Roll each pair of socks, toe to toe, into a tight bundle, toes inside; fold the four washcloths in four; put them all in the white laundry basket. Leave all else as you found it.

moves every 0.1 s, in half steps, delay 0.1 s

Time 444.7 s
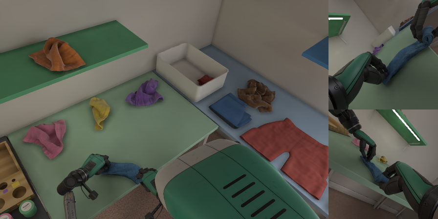C546 R496747378463581546450441563005t516540622i520560625m504561624r487556622l472558609e593714393 L456749393526587543454550427000t515460624i521447625m504447625r487451622l472450609e459727279

R493490507478494482500
R493490507479494481500
R493492507479494481500
R494492508478494482500
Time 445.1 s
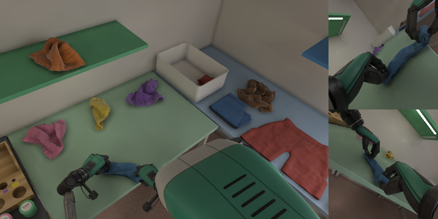C546 R494745379473591531440459569005t516540622i520559625m504560624r487556622l472558609e593710396 L456749393526587543454550427000t515461624i521447625m504447625r487451622l472450609e459727279

R494490508478494482500i500493498
R493490507479494481500e485480516
R493492507479494481500t500507498e482480516
R491494508479494481500
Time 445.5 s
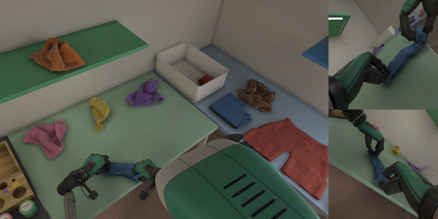C546 R493744380486598515433479571005t516540622i521559625m504560624r487556622l472558609e591706398 L456749393526587543454550427000t515461624i521447625m504447625r487451622l472450609e459727279

R491496508481492480500t500508498
R491496508481492480500i500493498m500498500
R490496510481492480500i500492498r500499500l500499500
R490496510481492480500t501509497
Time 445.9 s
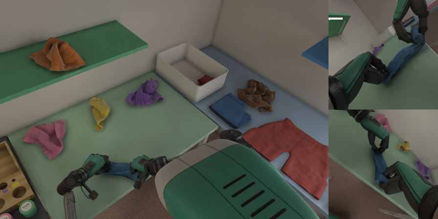C546 R492743381500600501427500569005t516540623i521559625m504560624r487556622l472558609e587704401 L456749393526587543454550427000t515461624i521447625m504447625r487451622l472450609e459727279

R488496508481492480500m500497499r500498500
R490498507481492480500i499491497l500499500
R490498510481492480500
R488498511481492480500
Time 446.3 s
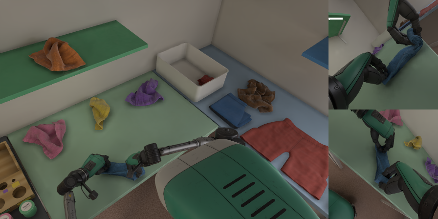C546 R490743382516598487425521563004t516540623i521559625m504559625r487554622l472557609e581702402 L456749393526587543454550427000t515460624i521447625m504447625r487451622l472450609e459727279

R485498511482490481500t500510496
R485502511485486481500
R484504512488484484500m501497499
R481504512491482484500
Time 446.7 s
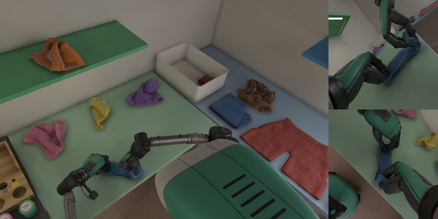C546 R488743384532592477425540553004t516539623i521559625m504559625r487554622l472556609e574701402 L456749393526587543454550427000t515460624i521447625m504447625r487451622l472450609e459727279

R481504512492482486500
R487502509m500498499
R496502504499496499500
hold
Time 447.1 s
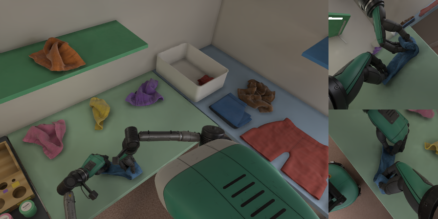C546 R485743387544586476424550542004t516539623i521559625m504559625r487554622l472556609e566699401 L456749393526587543454550427000t515460624i521447625m504447625r487451622l472450609e459727279

hold
hold
R500500500507502510500t501514495i500490497m500497499e515496505
R499502501511502520500t502524489i500484494m500494498
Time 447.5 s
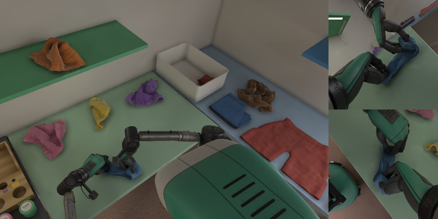C546 R485743387543587476424549542004t516539623i521559625m504559624r487554622l472556609e566699401 L456749393526587543454550427000t515460624i521447625m504447625r487451622l472450609e459727279

R497504503513500523500t503529486i499481492m500492497
R496504501515500525500t503529485l500499500
R497504500515500525500i498480491m501492496r500499500
R497502500512500524500t503526487i500481492m501492497l500498500
